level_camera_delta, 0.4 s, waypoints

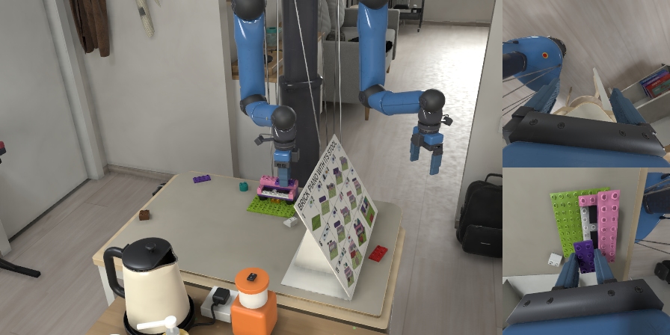R 66 829 1384, 0 100 -1, 26 1 97, 31. L 531 813 1419, 0 100 0, 34 -1 -94, 94. Base. Camera 938, -3 49 87, 100 6 0

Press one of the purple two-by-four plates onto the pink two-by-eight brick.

R511505542501511499470 L500500500 B500500500
